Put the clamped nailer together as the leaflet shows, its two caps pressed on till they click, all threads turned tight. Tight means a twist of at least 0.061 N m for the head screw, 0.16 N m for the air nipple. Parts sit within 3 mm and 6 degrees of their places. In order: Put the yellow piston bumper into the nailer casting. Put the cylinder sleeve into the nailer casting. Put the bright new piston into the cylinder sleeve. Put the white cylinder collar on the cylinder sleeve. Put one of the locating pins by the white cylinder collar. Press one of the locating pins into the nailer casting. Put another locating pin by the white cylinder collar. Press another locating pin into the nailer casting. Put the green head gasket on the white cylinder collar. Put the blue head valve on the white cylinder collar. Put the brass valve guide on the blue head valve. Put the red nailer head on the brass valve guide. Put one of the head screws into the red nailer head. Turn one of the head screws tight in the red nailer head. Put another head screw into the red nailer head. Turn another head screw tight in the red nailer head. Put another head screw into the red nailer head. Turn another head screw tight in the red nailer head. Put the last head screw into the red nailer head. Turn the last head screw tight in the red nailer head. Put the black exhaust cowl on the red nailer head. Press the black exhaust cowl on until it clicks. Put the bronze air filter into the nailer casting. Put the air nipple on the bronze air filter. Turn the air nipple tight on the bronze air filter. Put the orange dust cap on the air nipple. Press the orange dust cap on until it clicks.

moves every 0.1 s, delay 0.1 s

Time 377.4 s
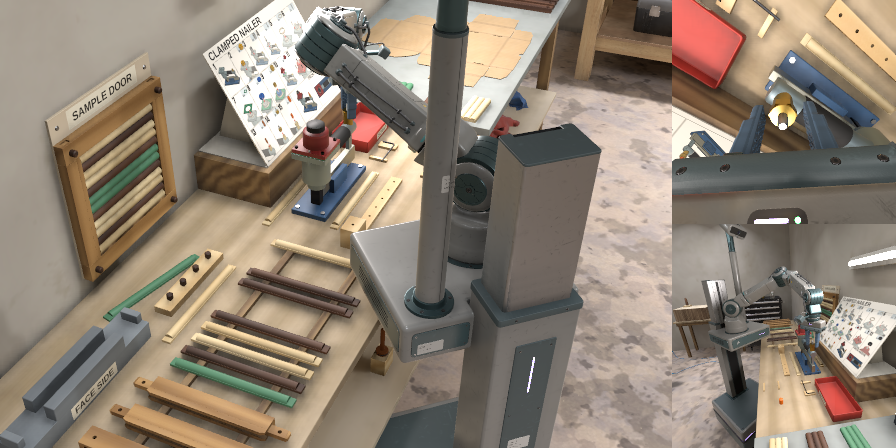C536 R507755706500600500529500404040e496672623

hold
hold
hold
R500501499
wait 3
R500493500
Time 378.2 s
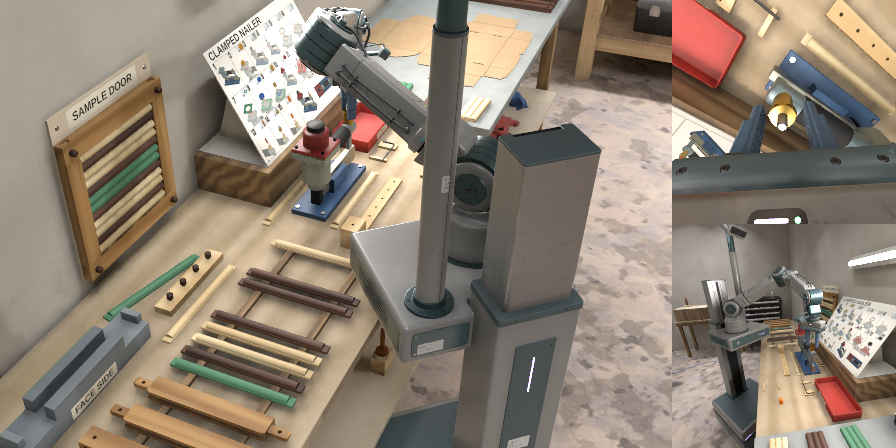C536 R507755706500600500528500404040e496672622

R500486500
R500480500
R501477501500499500500
R506481503500493500500
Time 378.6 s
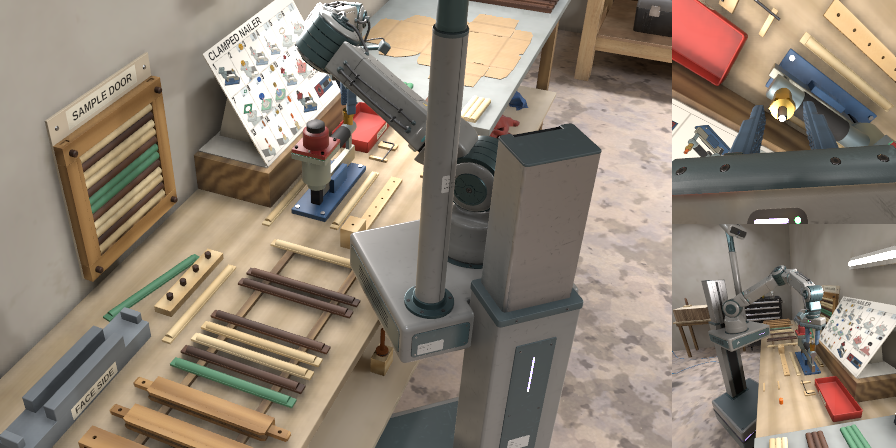C536 R507750706500600500528500404040e497669622

R512489504500486500497e507494504
R515498505500482500500
R514502505500481500500
R515503505500481500500
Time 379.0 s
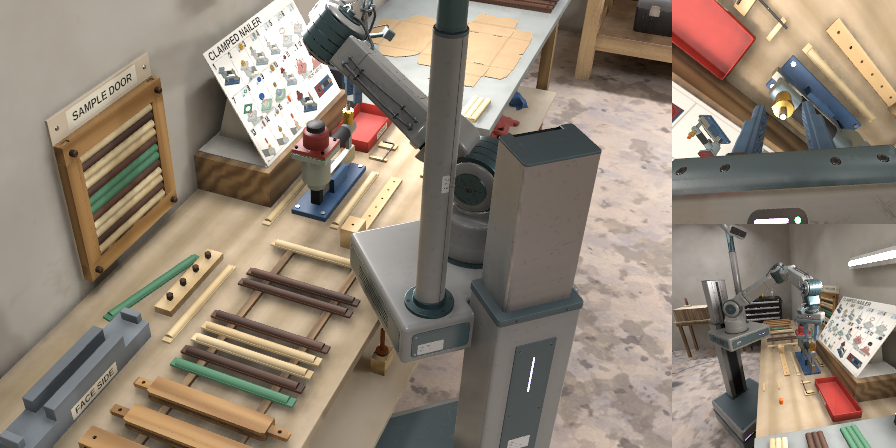C536 R511745707500600500544500410037e500666623

R515503505500481500500
R515504504500481500500
R514505504500481500500
R515507505500481500500e507500509
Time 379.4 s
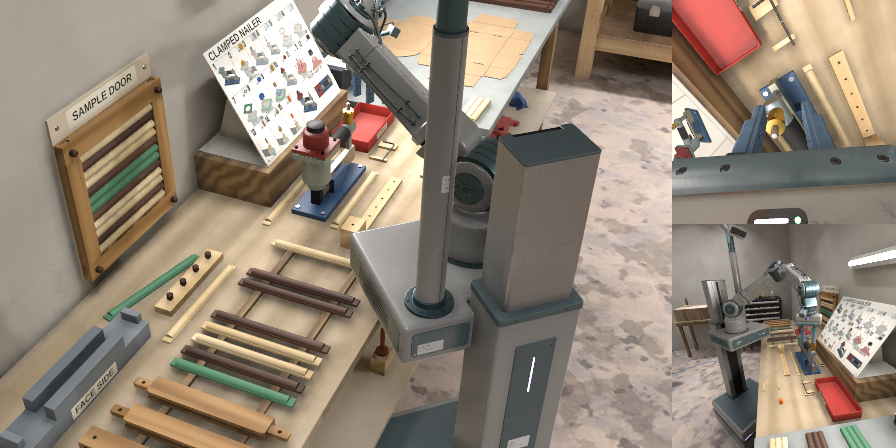C536 R517746709500600500567500426037e504664626

R515507505500481500500
R515508505500481500500
R515508504500481500500
R515509505500481500500
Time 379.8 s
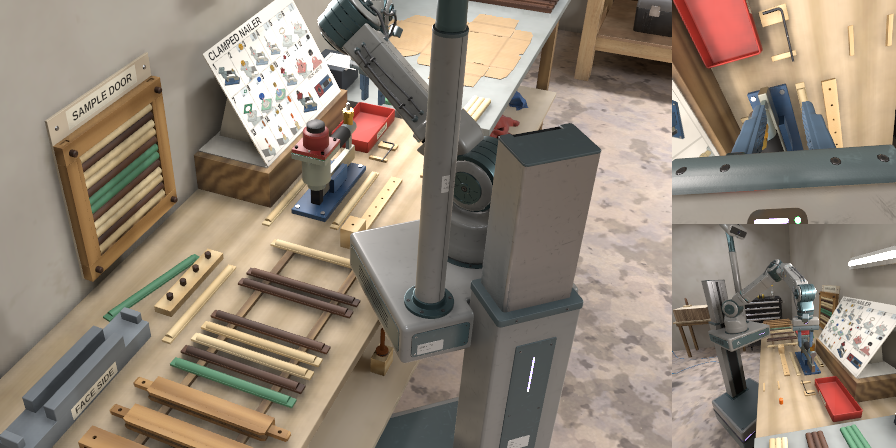C536 R523749711500600500585500448037e508663630

R514509505500481499500
R514509505500481500500
R515509505500481500500
R516509504500481500500e508502509
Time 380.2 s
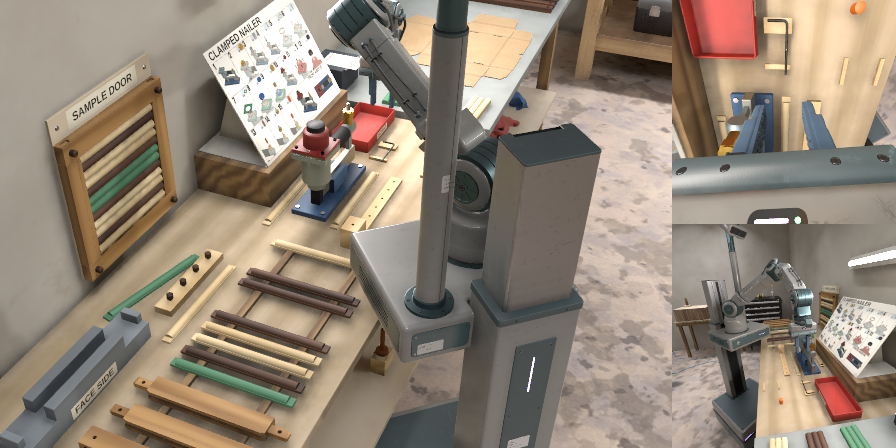C536 R529753713500600500596500473037e512663634

R515509504500481500500
R514509505500482500500
R515509505500482500500
R515509505500481500500
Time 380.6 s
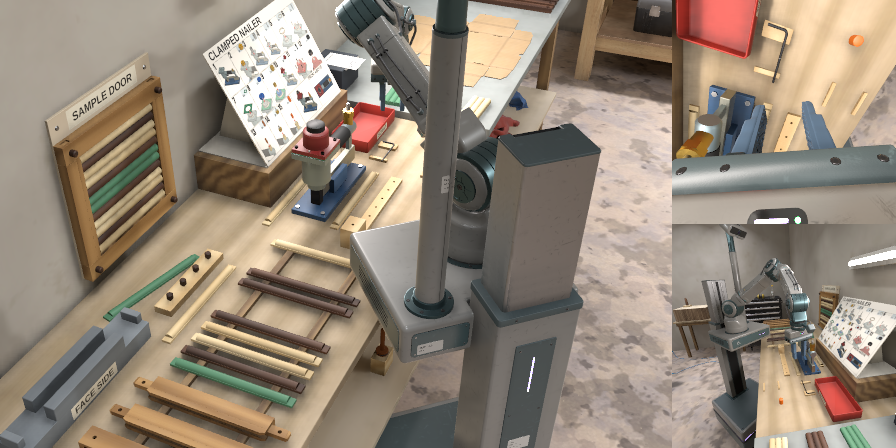C536 R535757715500600500600500500037e516663638

R515509505500481500500
R515509505500481500500
R514510505501481500500
R514509504501481500500
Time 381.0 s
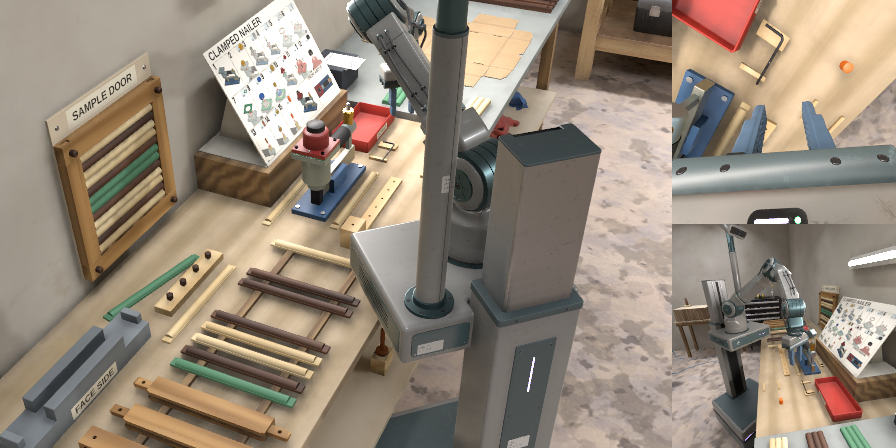C536 R542761718500600500596500528037e521663642

R515509504500481500500e509504509
R515509505500481500500
R514510505500481500500
R514509505500482500500
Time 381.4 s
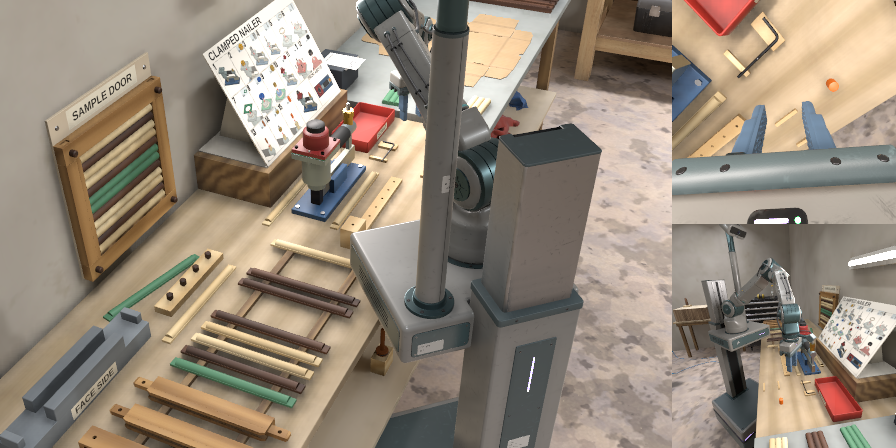C536 R548765720500600500585500553037e526665646

R515509505500482500500
R515509505500481500500
R515509504500481500500
R515510504500481500500
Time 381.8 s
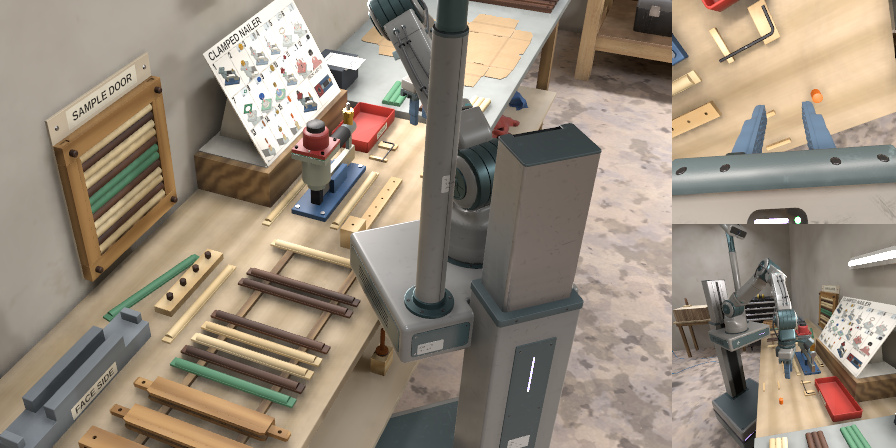C536 R554769722500600500567500574037e532666650

R515512505500481500500
R515514505500481500500
R514515505501481500500e511508509
R514514505501481500500
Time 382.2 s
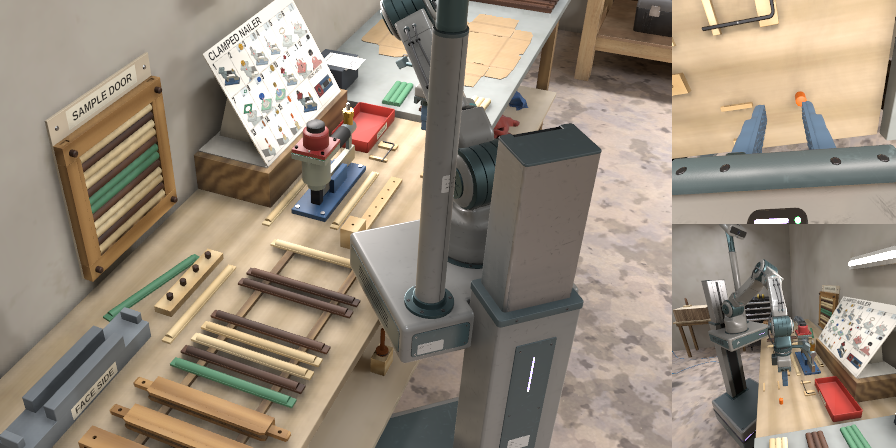C536 R560774724500600499544501590037e538668654

R514514504500482500500
R512518504500486500500
R508522502500491500500
R503515501500495500500
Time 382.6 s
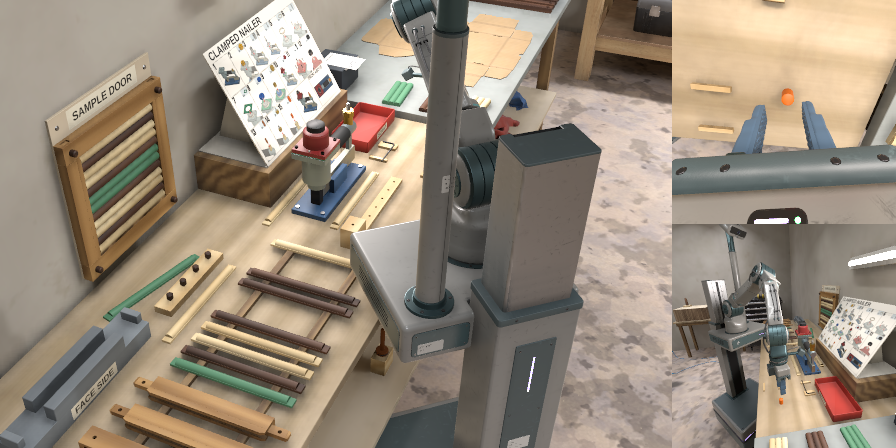C536 R566781726500600500520500598037e543672658

hold
hold
hold
R500510500500501500497
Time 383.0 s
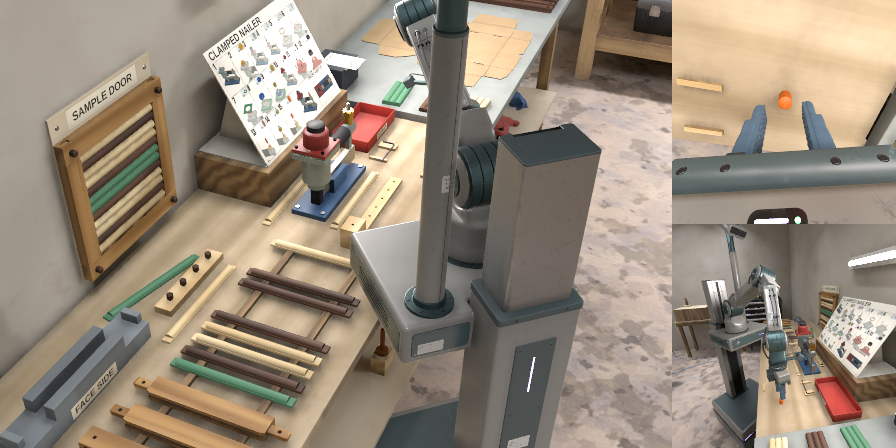C536 R566785726500600500515500599037e545674659

R501520501500500500494
R501523501500500500500
R500518500
R500509499
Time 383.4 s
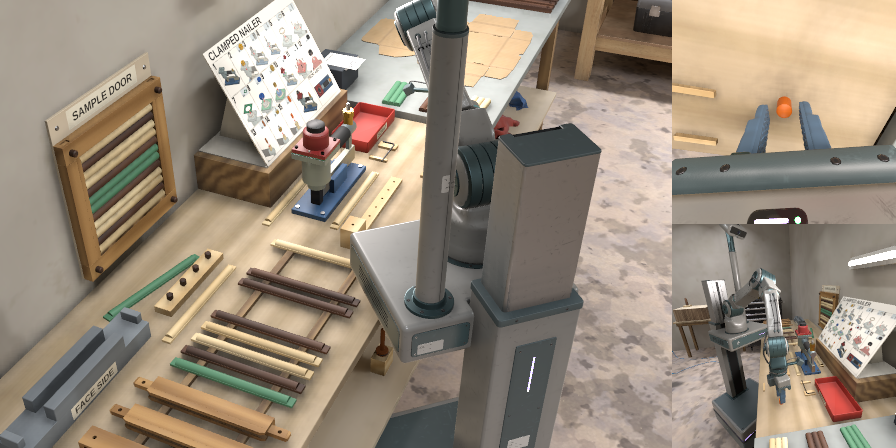C536 R567791726500600500516500599031e545678661

R500503500
hold
hold
R500500500500500500495
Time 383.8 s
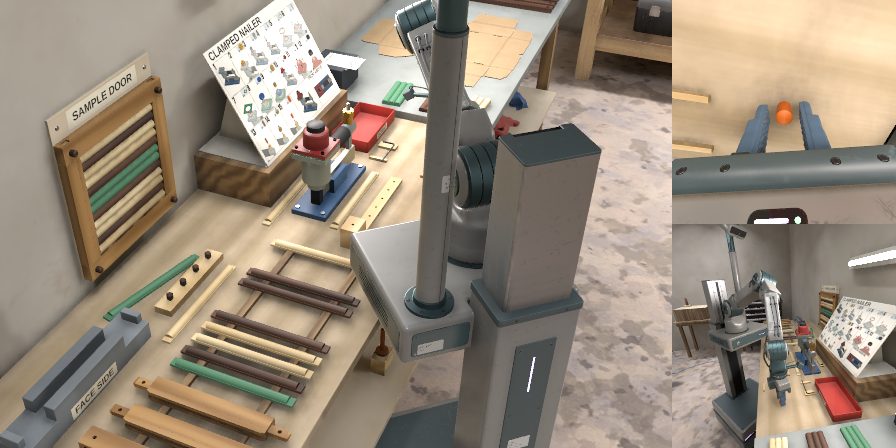C536 R567793726500600500516500599031e545679662

hold
R500500500500500500495
hold
R500500500500500500495
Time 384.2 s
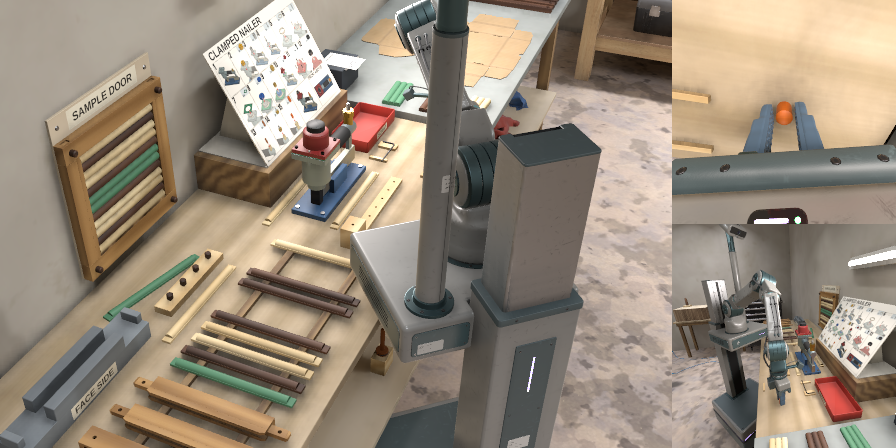C536 R567794726500600500516500599022e545679662

hold
R500500500500500500495
hold
R500499500500500500495
hold
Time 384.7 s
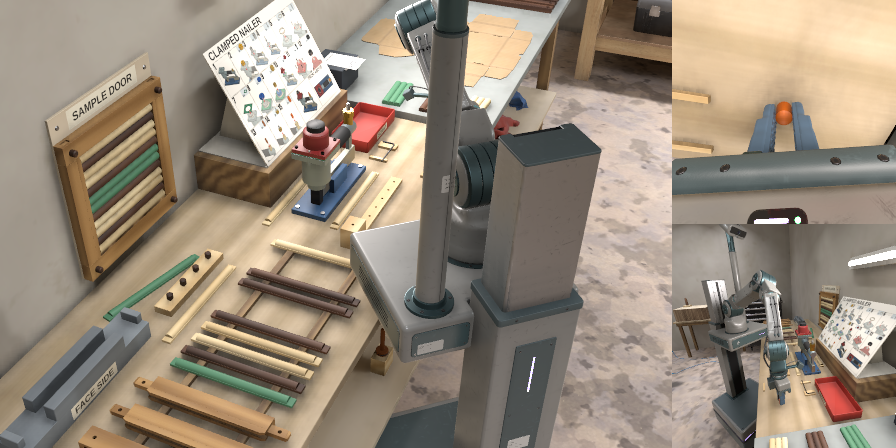C536 R567794726500600500516500599016e545679662

hold
hold
R500485500e496492495
R498469499e494482490
R491457497500501500500e491474485
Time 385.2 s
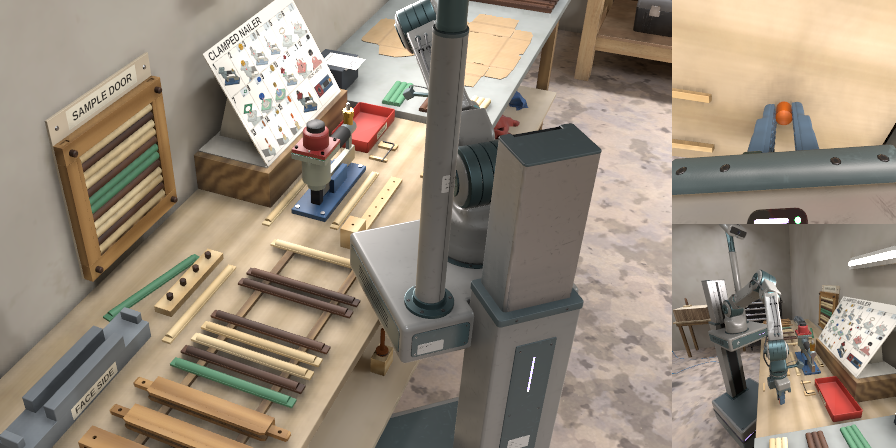C536 R567792726500600500516500599016e545678661

R483455494500502500500e487471481
R472457491500504500500
R463462487500505500500
R458466486499505500500
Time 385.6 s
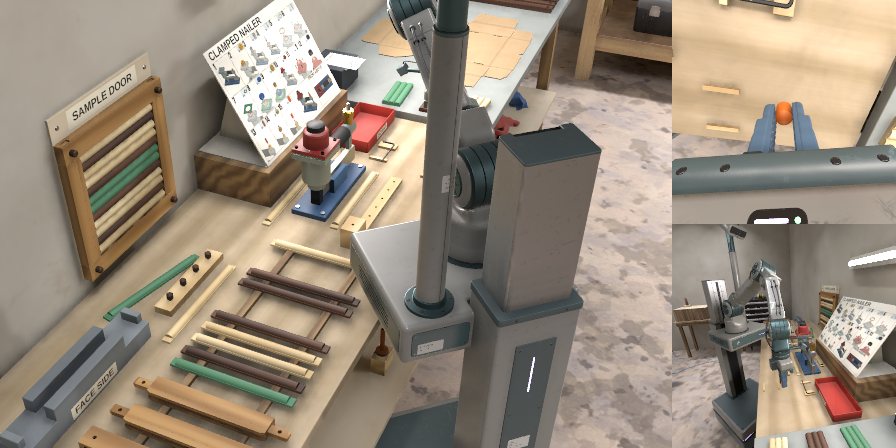C536 R560773724500600500519500598016e540666653

R456468485499505500500
R456469485500506500500
R455470485500506500500e477485473
R455470485500505500500e478487474
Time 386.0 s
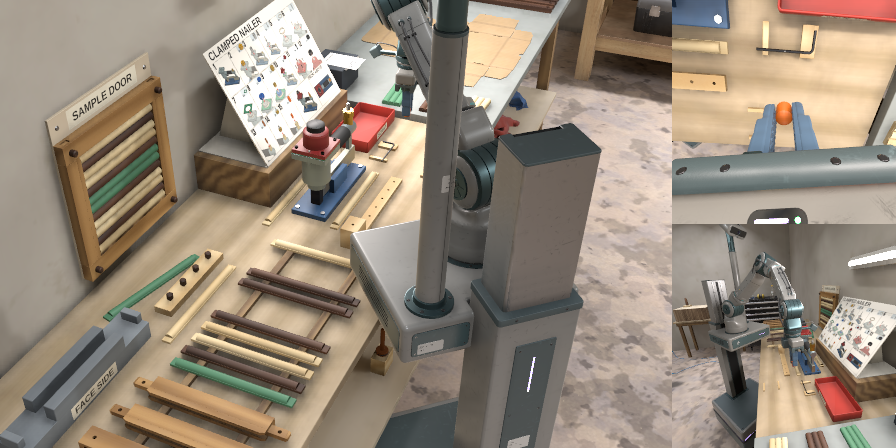C536 R542760718500600500527500596016e531657642

R454470485499505500500e481488475
R455470485499506500500e484489476
R456472486500506500500e484491477
R456479486500505500500
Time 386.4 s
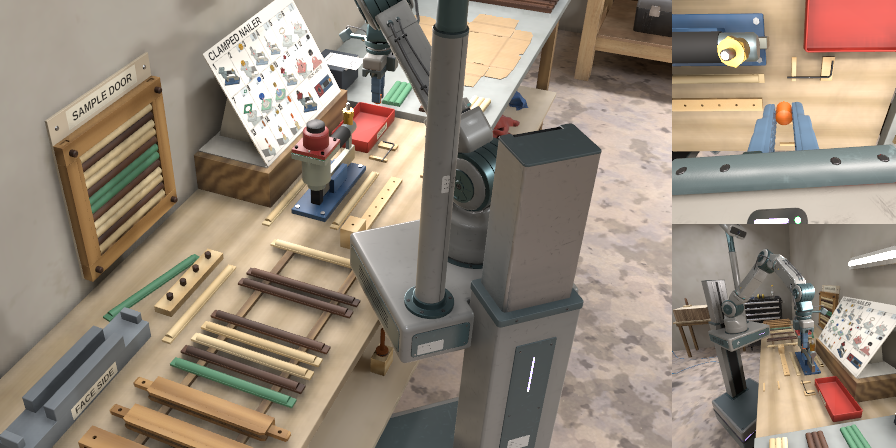C536 R523747711500600500535500594016e522652631

R459488486500505500500
R474501491
R490510497
R500509501
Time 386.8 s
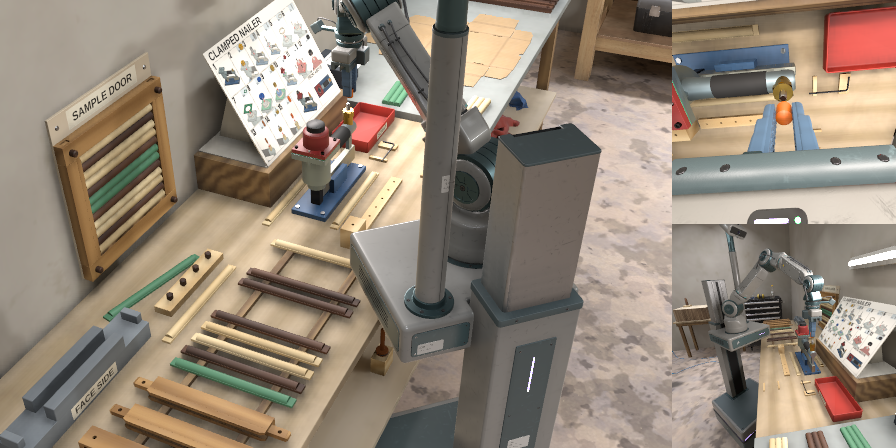C536 R507741706500600500541499591016e517650625

R501504501
hold
hold
R500502500
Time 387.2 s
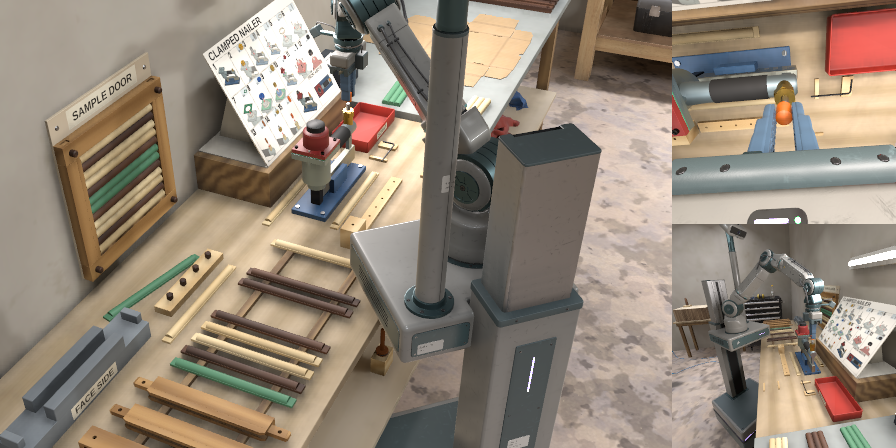C536 R507744706500600500541500591016e516651626

R500503500
R500504500
R500503500
R500503500
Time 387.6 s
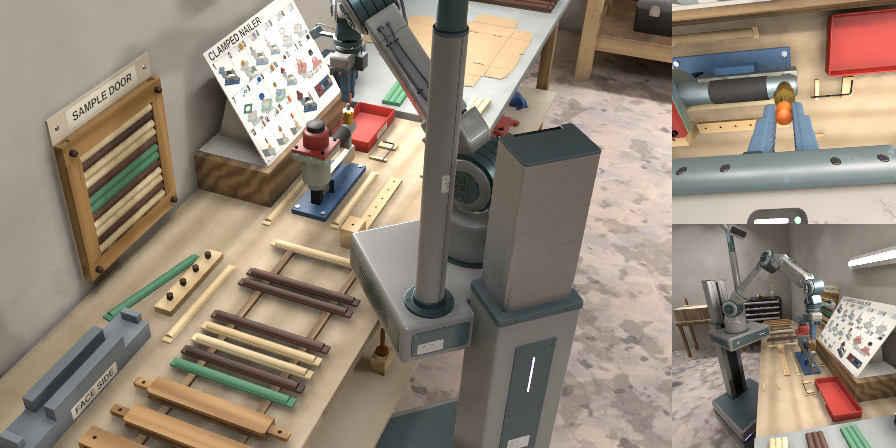C536 R507745706500600500541500591016e516652626

R500502500
R501503500
hold
R500502500
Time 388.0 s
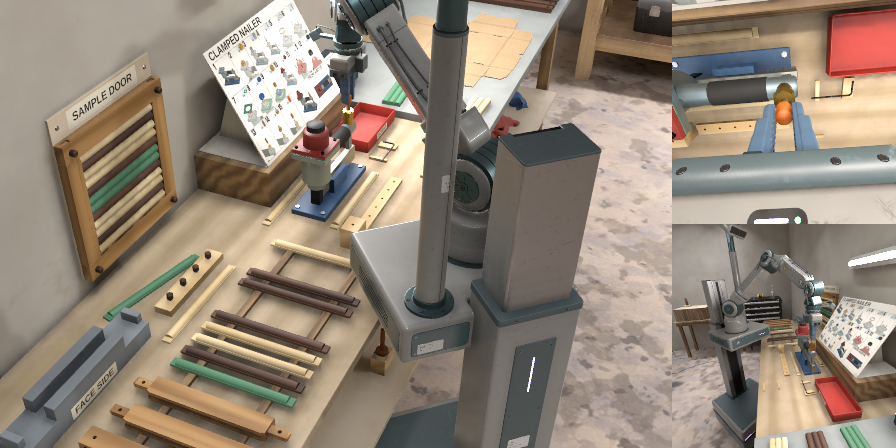C536 R507746706500600500541500591016e516652626

hold
hold
hold
R500506500
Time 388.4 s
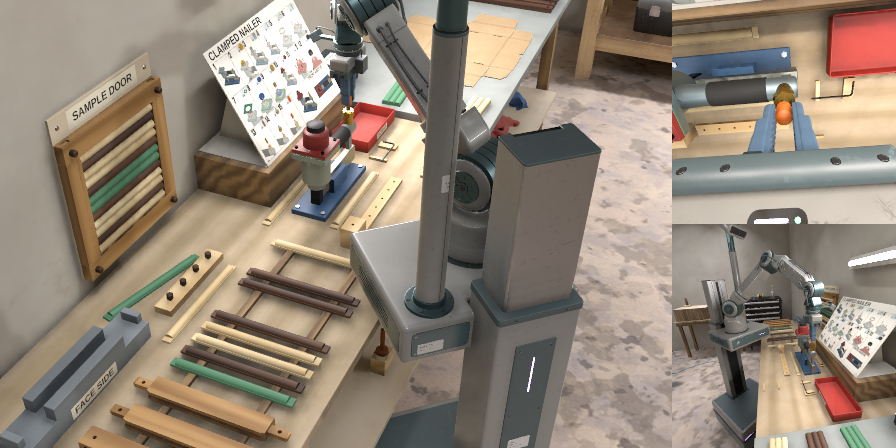C536 R507747706500600500541500591016e516652626

R500511500
R500509500
hold
hold
